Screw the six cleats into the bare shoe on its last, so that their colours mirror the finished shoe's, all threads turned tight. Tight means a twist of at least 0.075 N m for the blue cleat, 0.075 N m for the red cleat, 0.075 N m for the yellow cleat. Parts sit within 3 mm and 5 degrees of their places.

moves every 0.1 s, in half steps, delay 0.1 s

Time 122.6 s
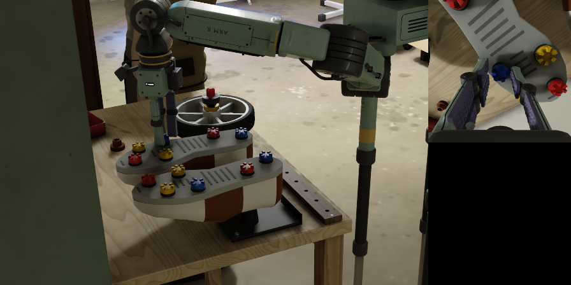C526 R465648577500600500482500402031e552607571

R500500500500386500500
R500500500500390500500e500504498
R500498502498390500500e500502500
R500500500500390500500e498506498
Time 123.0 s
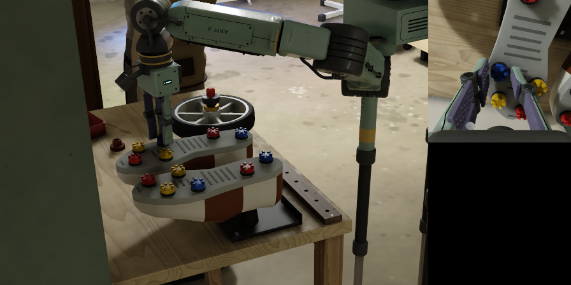C526 R465648577500600500559500419031e553607571

R500500500500388500500e500502500
R500500500500386500500
R500500500500390500500e500500500
R500498500500388500500
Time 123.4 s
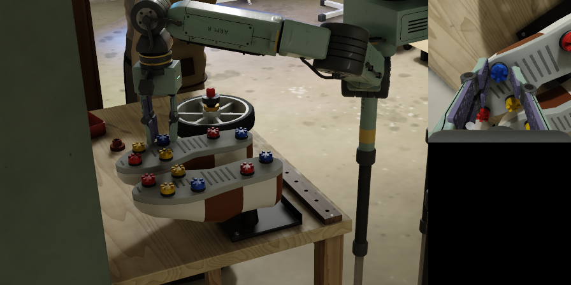C526 R465647577500600500599500488031e553607571

R500502500500390500500e498504498
R500500500500388500500e498504498
R500502500500390500500
R500500500500402500500
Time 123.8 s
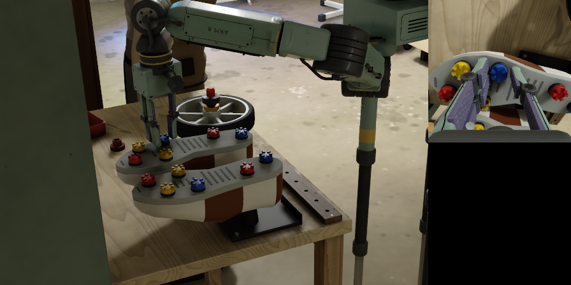C526 R465648577500600500578500562031e553608571

R502498500500418500488
R500498500500450500500
R500500500500476500500
R500500500500492500500
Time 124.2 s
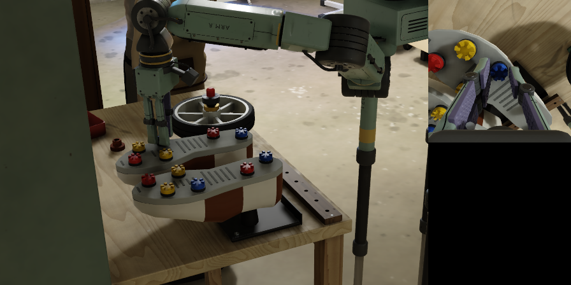C526 R465647577500600500539500592024e553604573

hold
R500500500
R500500500500502500494
hold
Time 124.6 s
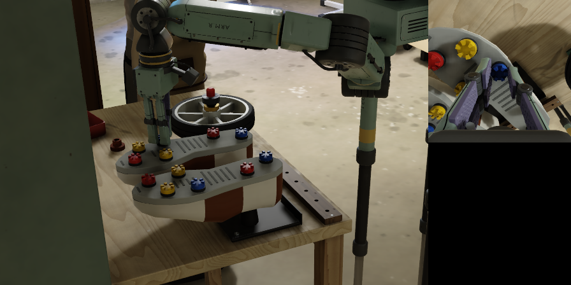C526 R465647577500600500537500593023e554603573

hold
R500500500500532500500
R500500500500566500500
R500500500500592500500
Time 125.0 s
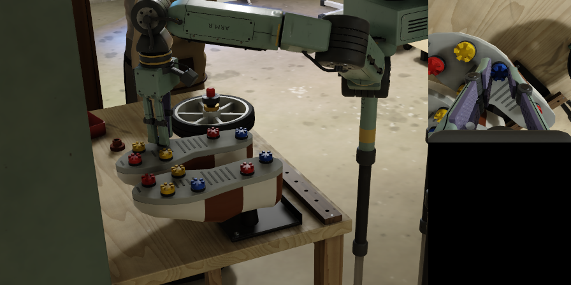C526 R465648577500600500551500586023e553604573

R500500500500604500500e492532485
R500500500500610500500
R500500500500612500500
R500500502500612500500
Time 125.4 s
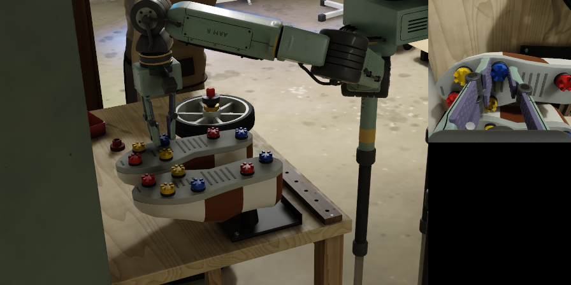C526 R465648577500600500596500529023e552610570

R500500502500614500500
R500500502500614500500
R500500502500614500500
R502500502500614500500
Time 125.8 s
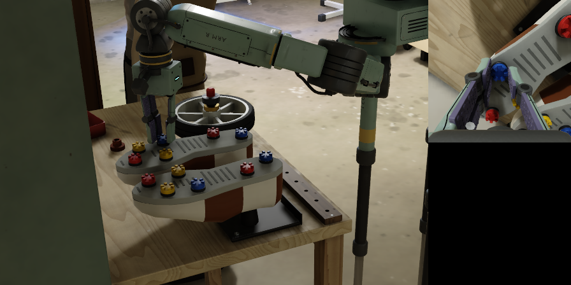C526 R465648577500600500586500450023e550614568

R502500502500612500500
R502500502500612498500e498498502
R502500502500612498500
R502500502500612498500e498504500
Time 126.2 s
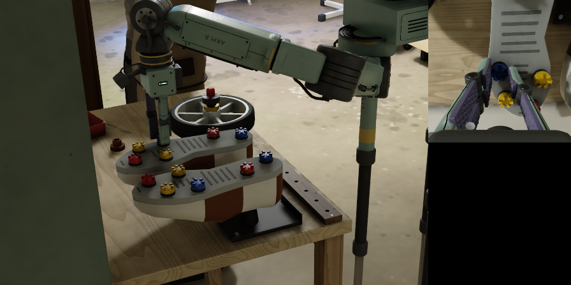C526 R465648577500600500523500403023e549617568

R502500502500614498500e502494502
R502500502500614500500
R502500500500612500500
R502500500500614498500e500496502
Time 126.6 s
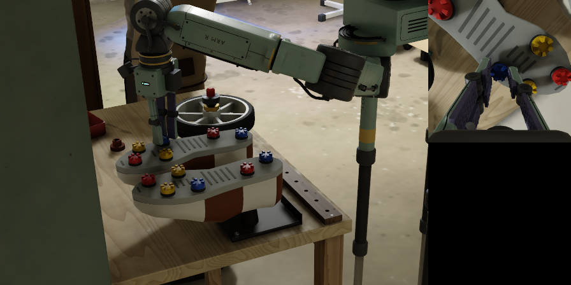C526 R465648577499600500445500416023e549617568

R502500500500614498500
R502500500500612500500
R502500500500612500500e502498500
R502500500500612500500e506488503
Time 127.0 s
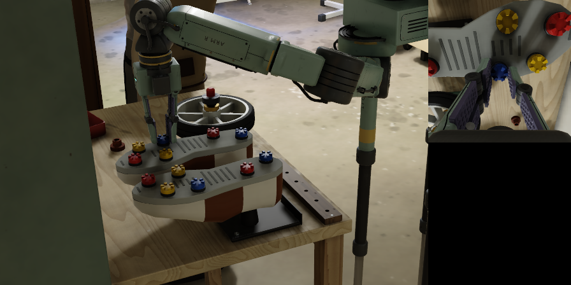C526 R465648577500600500401500483023e549618568

R502500500500612500500
R502500500500612500500e498506498
R502500500500612500500e502496500
R502500500500612500500
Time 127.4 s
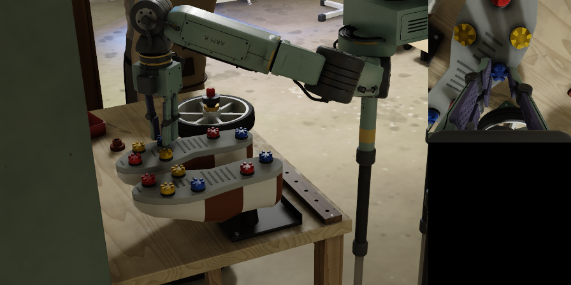C526 R465648577500600500420500560023e549618568

R502500500500612500500
R500500500500600500500
R500500500500580500510
R500500500500546500508
